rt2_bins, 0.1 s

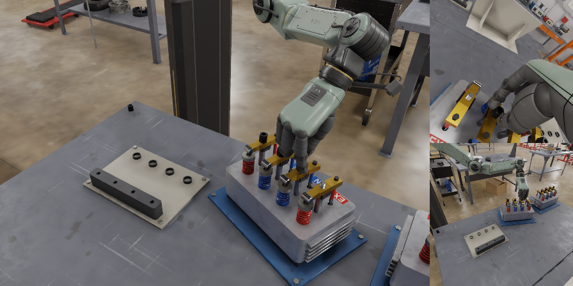R 775 -241 198, -1 -3 -100, 7 -100 3, 0, tips 7 45 148, 34 63 150, 8 54 84, -13 51 74. Base. Camera 1205 -687 703, -69 39 -61, 50 87 -1

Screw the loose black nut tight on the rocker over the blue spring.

0 128 128 128 128 128 128 255 129 129 128 128 128 128 128 128 128 128 128 128 128 128 128
